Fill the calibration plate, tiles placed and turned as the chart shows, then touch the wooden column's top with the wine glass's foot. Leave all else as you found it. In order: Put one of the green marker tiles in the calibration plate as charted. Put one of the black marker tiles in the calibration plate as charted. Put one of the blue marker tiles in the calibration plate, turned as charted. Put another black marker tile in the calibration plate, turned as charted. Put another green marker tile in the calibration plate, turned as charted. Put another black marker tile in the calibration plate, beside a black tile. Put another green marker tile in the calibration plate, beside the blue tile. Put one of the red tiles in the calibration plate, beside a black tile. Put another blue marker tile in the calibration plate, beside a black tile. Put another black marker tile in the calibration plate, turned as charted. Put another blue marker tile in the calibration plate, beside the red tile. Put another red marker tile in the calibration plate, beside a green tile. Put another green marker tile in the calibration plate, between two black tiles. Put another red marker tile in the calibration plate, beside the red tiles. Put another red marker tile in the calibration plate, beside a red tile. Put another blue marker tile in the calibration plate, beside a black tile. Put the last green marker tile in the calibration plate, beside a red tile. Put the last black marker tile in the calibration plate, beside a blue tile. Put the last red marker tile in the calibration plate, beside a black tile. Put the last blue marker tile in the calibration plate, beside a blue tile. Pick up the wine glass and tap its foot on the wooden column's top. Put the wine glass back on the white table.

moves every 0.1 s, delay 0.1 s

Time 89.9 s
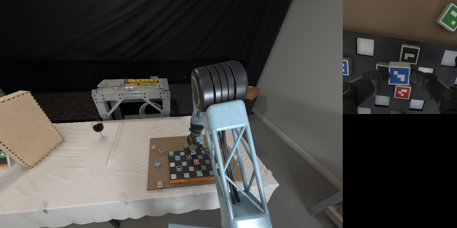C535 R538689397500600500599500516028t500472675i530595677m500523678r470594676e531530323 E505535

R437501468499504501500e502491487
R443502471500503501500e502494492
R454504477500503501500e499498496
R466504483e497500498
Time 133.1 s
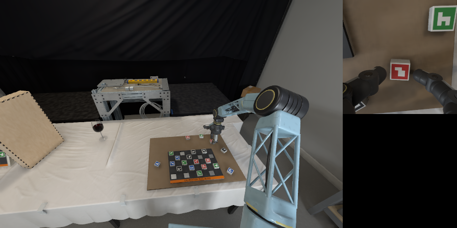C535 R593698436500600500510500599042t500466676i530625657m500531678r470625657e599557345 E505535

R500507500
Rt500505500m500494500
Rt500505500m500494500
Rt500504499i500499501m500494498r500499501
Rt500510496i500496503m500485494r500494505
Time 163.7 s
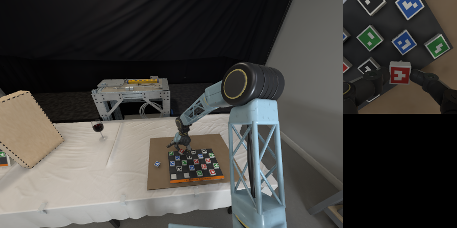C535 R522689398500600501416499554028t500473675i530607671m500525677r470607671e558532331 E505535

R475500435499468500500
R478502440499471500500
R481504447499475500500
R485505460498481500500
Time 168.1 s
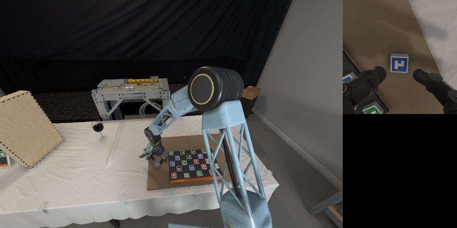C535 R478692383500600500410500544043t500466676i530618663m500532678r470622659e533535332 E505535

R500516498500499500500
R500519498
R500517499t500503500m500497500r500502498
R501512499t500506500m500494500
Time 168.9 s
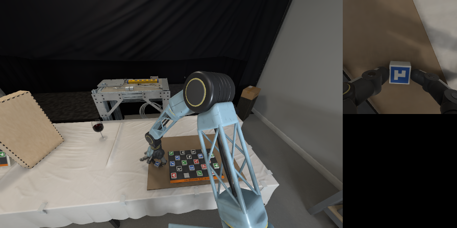C535 R478700382500600500410500543031t500472676i530619662m500526679r470621660e530539336 E505535

Rt500509497i500503498m500485495r500500499
Rt500515494i500499501m500476490r500496503
Rt500518493i500495504m500473489r500493505
R500500500i500492506m500473489r500494504
R500495500i500492506r500497502
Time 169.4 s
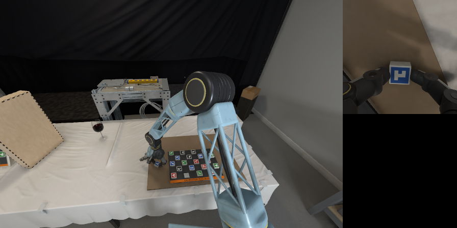C535 R478700382500600500410500543028t500474675i530617664m500525678r470611668e530539336 E505535

R500486500i500493505r500499500
R504476498500506500500i500493504
R511473496500516500500
R520477492500528500500i500496502r500504497
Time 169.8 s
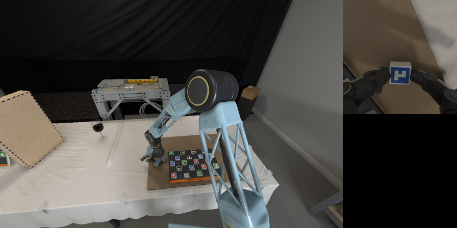C535 R478695382500600500411500545028t500474675i530608670m500525678r470604673e532536333 E505535

R528486489500539500500i500494503
R532494487499546500500i500493504
R534499487499549500500
R534500487500549500500i500495502
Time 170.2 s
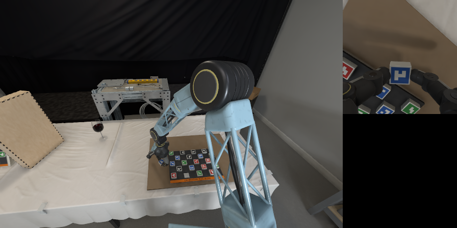C535 R488689378500600500443500582028t500474675i530601673m500525678r470602674e533529323 E505535

R534500486500549500500
R533499486500548500500
R534499487499548500500i500498501
R534499486499548499500
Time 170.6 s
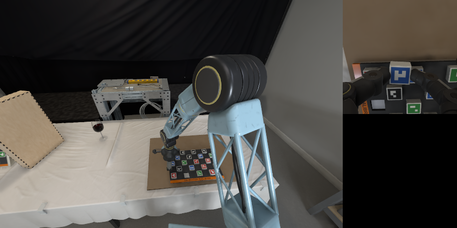C535 R501689372499600500508500600027t500474675i530596676m500525678r470602674e533524316 E505535

R534500487500549499500
R532500487500548499500e504493488
R532500487500546500500e509493491
R531500488500543500500e508494492
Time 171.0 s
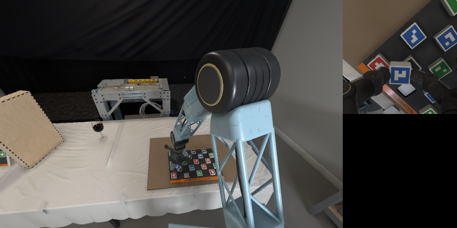C535 R516689366499600500575500566027t500474675i530595676m500525678r470602674e535520309 E505535

R528502488500540499500e503496493
R524504490500535499500e502498496
R519504493500527499500e501499499
R512503495500517500500
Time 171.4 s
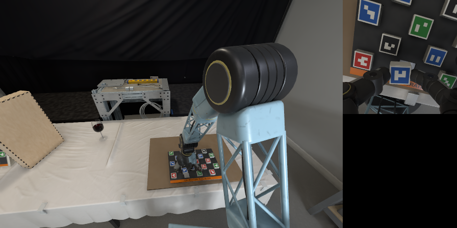C535 R527690362499600501598501519027t500474675i530595676m500525678r470602674e536519307 E505535

R505502498500508500500
hold
R500500500500500499500
hold
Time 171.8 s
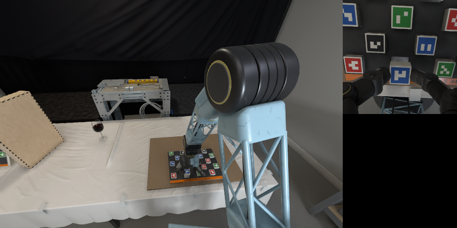C535 R529691361499600501600501508027t500474675i530595676m500525678r470602674e536519308 E505535

hold
R500507499
R499514499500499499500
R499516499
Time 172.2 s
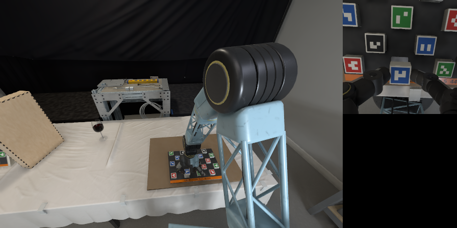C535 R529692361500600501600500508027t500474675i530595676m500525678r470602674e536520308 E505535

R499512500
R501508499
R500506499
R500503500
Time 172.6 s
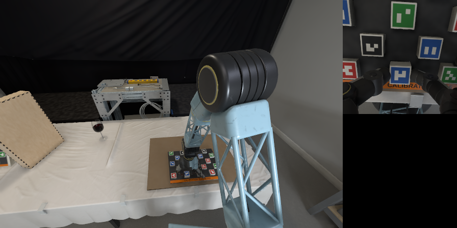C535 R529697361501600501600499509027t500474675i530595676m500525678r470602674e533523313 E505535

R500501500
hold
hold
R500500500
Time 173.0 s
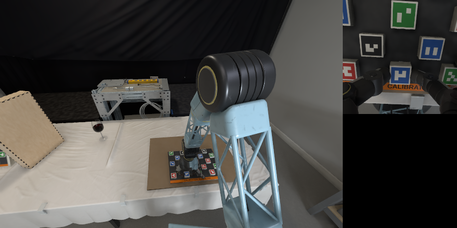C535 R529698361501600501600499509027t500474675i530595676m500525678r470602674e534523314 E505535

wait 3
Rt500510497m500483494r500504498
Rt500502499m500497499r500501500
Rt500499500m500501500
hold
Rt500499500
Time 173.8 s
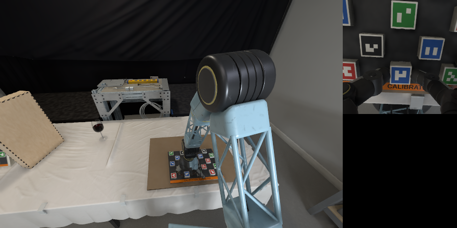C535 R529698361501600501600499509030t500473675i530595676m500527678r470602674e533523314 E505535

Rt500499500m500500499
Rt500497500i500505497m500502500r500506497
Rt500497500m500502500
R500496500t500495500m500503500
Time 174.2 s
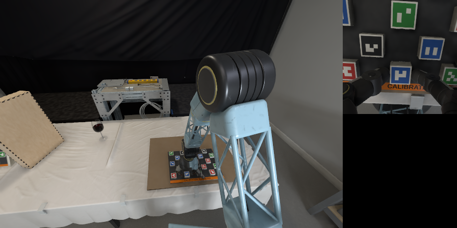C535 R529698361501600501600499509033t500472675i530596676m500528678r470602674e533523314 E505535

R500487500t500494500i500511494m500503500r500510493
R501479500500497500500i500514492r500513491
R503479499500489500500t500495500i500515491m500505500r500514490e514488482
R505480498500478500500t500493501i500513491m500508500r500510492
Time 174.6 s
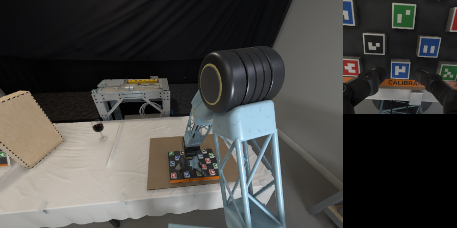C535 R529692361501600501599499512042t500466675i530610668m500531678r470615665e536519308 E505535

R507477496500468500500t500490501i500511492m500510500r500506494
R507472496500461500500t500489500i500508493m500511500r500505496
R508470496499458500500t500488500i500505496m500511500r500505496
R508471496499457500500t500488500m500511500r500503497
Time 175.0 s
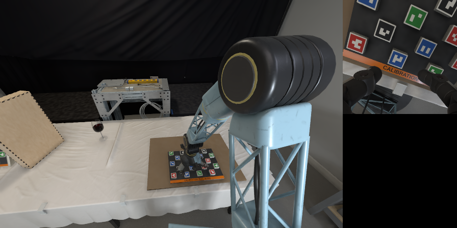C535 R531682359501600502584498555064t500455676i530622659m500543678r470620661e545514298 E505535

R508471496499458500500t500487500m500511500r500503497
R508470496499458500500t500487500m500512500
R508471497499459500500t500488500m500512500
R508472496499460500500t500488500m500512500
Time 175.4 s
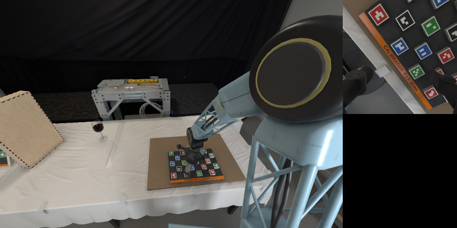C535 R535671358500600501539499592092t500441676i530624657m500557678r470624657e551510286 E505535

R508472496499460500500t500488500m500511500
R508471496499460500500t500488500m500511500
R508472496499460500500t500487500m500511500
R508472496499460500500t500488500m500511500
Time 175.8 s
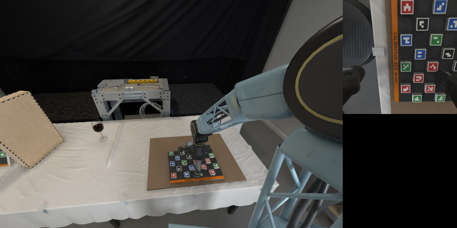C535 R537661356500600501491499600117t500429676i530624657m500569679r470624657e553508277 E505535

R508472497500460500500t500488499m500511499
R508472497500460500500t500487499i500500499m500511499
R508472496499460500500t500490500m500511499
R508472496499460500500i500501499m500507500
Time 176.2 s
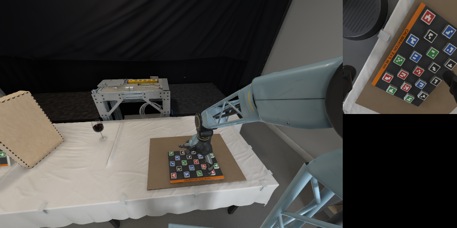C535 R541649355499600501439499579146t500414676i530624658m500583678r470624657e553507266 E505535

R508471496500460500500t500497500i500503497
R508472496500460499500i500503497
R507474497500463499500i500505496
R507476498499466500500
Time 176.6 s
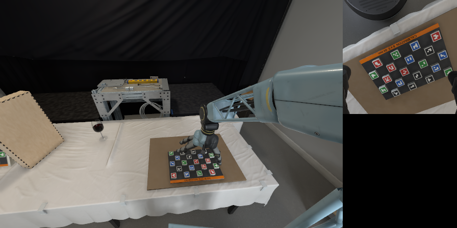C535 R544638353499600501406499534152t500408676i530621661m500591678r470624657e553506256 E505535

R506481497499473500500
R504486498500480500500i500503497
R502492499500489499500
R501496500500495499500
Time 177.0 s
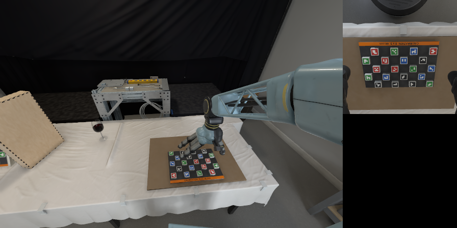C535 R546629351499600500400499493152t500407676i530623659m500591678r470624657e554506249 E505535

Ri500503497
hold
hold
E496499
E480497
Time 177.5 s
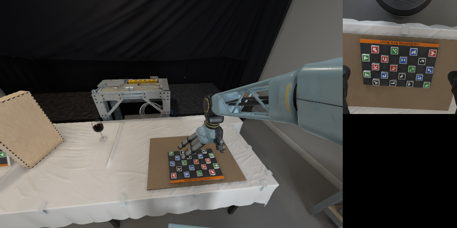C535 R546629351500600500400500491152t500407676i530622659m500591678r470624657e554506249 E505535

E459494
E447492
E455493
hold
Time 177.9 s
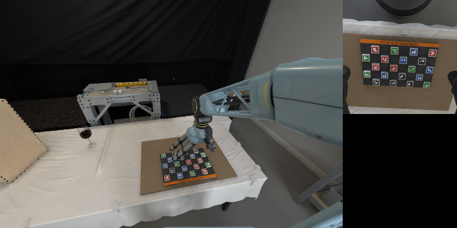C534 R532629356500600500402500479152t500407676i530622659m500591678r470624657e551507255 E498534

hold
hold
hold
hold
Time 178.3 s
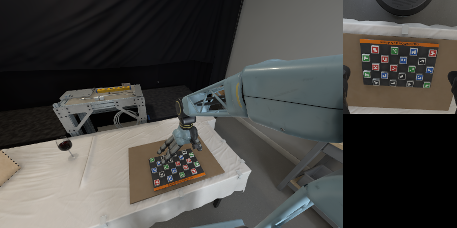C533 R519629358500600500405500470152t500407676i530622659m500591678r470624657e548507260 E492533

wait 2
B500500502
B499500508
B498500515
B497500522
R499500500 B497500529
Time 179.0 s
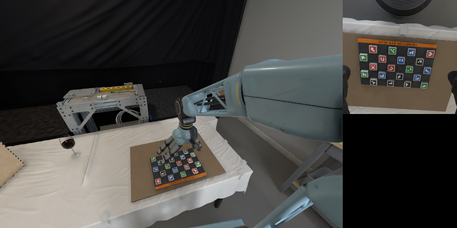C533 R519629358500600500405500470152t500407676i530622659m500591678r470624657e548507260 E492533

R499500500 B496500536
B495500542
B494500548
B493500554
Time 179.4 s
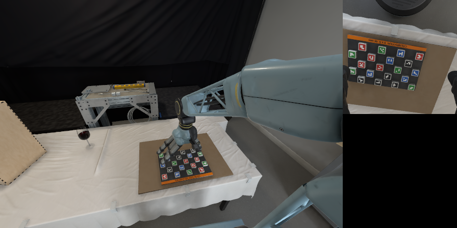C533 R519629358500600500405500470152t500407676i530622659m500591678r470624657e548507260 E492533

B493500560
B492500565
R499500500 B492499570
B491499574
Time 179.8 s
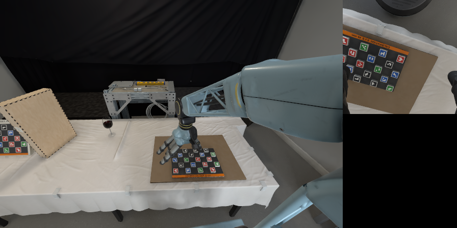C533 R519630358500600500405500470152t500407676i530622659m500591678r470624657e548507260 E492533

B491499577
B490499579
B490499582
B490499585
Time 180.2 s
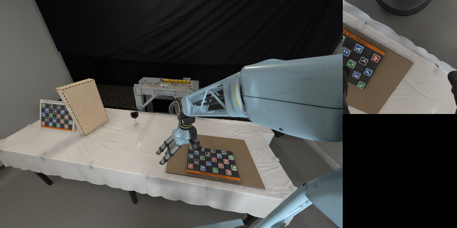C533 R519630358500600500405500470152t500407676i530622659m500591678r470624657e548507260 E492533

B490499587
B490499587
B489499587
B489499587
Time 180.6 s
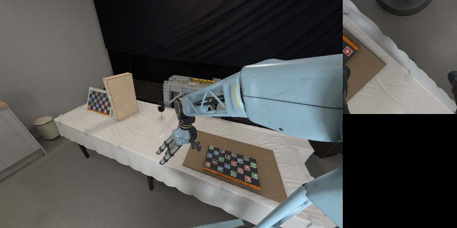C533 R519630358500600500405500470152t500407676i530622659m500591678r470624657e548507260 E492533

B490499587
B490499585
R500500500 B490499583
B490499580
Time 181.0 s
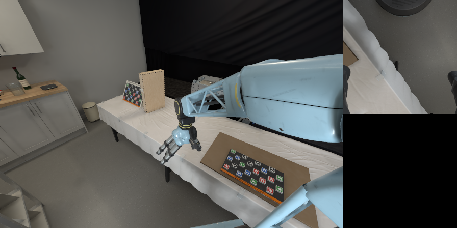C533 R519630358500600500405500470152t500407676i530622659m500591678r470624657e548507260 E492533

B491499577
B491499574
R501500500 B492499570
B492499565
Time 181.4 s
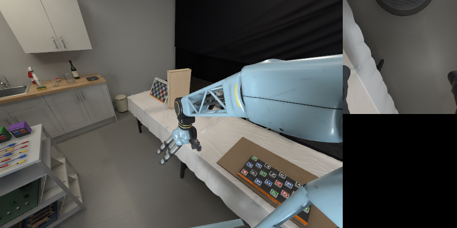C533 R519630358500600500405500470152t500407676i530622659m500591678r470624657e548507260 E492533

B493499559
B494499554
B495499549
B495499543
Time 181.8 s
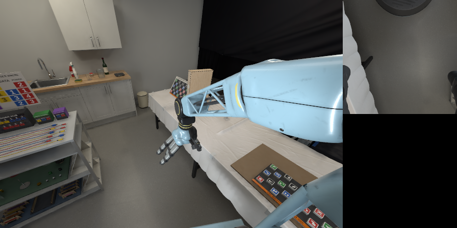C533 R519629358500600500405501470152t500407676i530622659m500591678r470624657e548507260 E492533

R501500500 B495499536
B496499529
B498500523
B499500516
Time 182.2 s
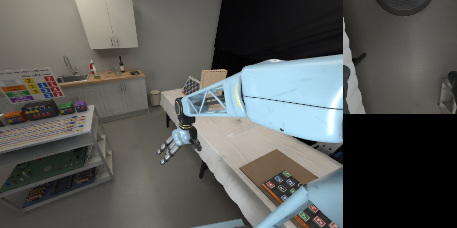C533 R519630358500600500405500470152t500407676i530622659m500591678r470624657e548507260 E492533

R501500501 B499500509
B501500504
B508500502
B518500504
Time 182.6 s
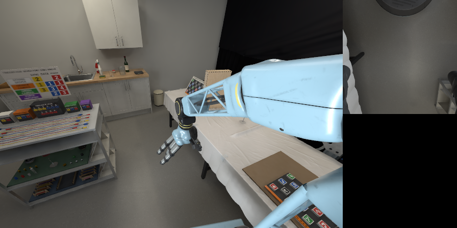C533 R519629358500600500405500470152t500407676i530622659m500591678r470624657e548507260 E492533

B529500507
B538500511
B547500513
B555501514
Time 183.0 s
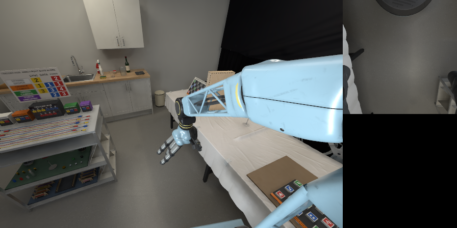C533 R519629358500600500405500470152t500407676i530622659m500591678r470624657e548507260 E492533

B562501515
B567501516
B571501515
R500500500 B574501516
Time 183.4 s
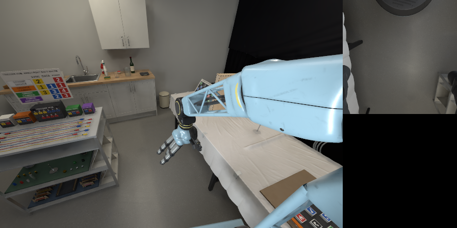C533 R519630358500600500405500470152t500407676i530622659m500591678r470624657e549507256 E492533

B576501516
B576501517
B574502516
B571501516
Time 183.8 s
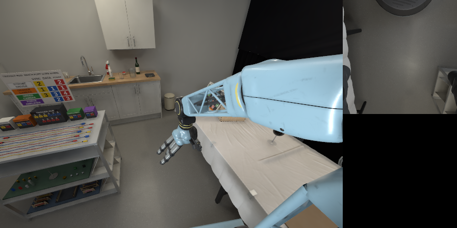C533 R519630358500600500405500470152t500407676i530622659m500591678r470624657e549507256 E492533

B567501513
B561501512
B554501512
B545501509
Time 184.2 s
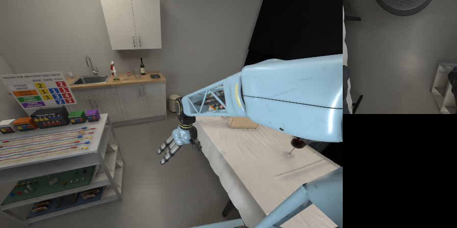C533 R519630358500600500405500470152t500407676i530622659m500591678r470624657e549507257 E492533

B537501506
B527501504
B517500502
hold
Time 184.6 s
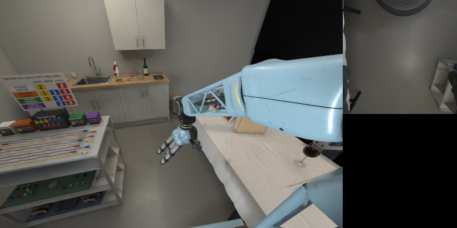C533 R519630358500600500405500470152t500407676i530622659m500591678r470624657e548507258 E492533

B502500494
B501500486
B501500475
B501500466
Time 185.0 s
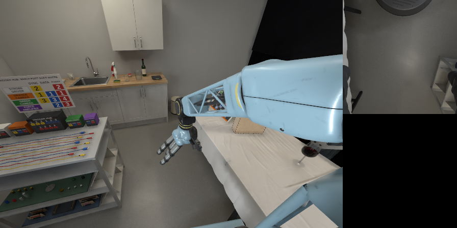C533 R519630358500600500405500470152t500407676i530622659m500591678r470624657e548507259 E492533

B502500456
R501500500 B503500448
R501500501 B503500440
B503500434
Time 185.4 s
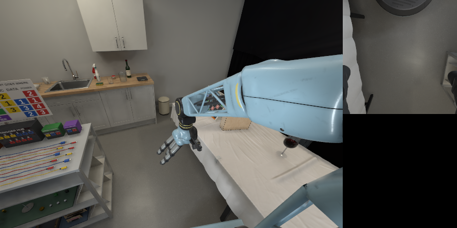C533 R519630358500600500405500470152t500407676i530622659m500591678r470624657e548507259 E492533

B504500428
B504500423
R501500500 B504500419
B504500417
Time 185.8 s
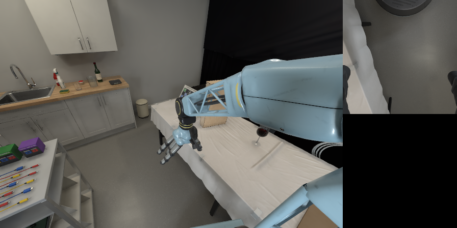C533 R519629358500600500405500470152t500407676i530622659m500591678r470624657e548507260 E492533

R501500500500501500500 B505500417
B505500417
B505500418
B504500420
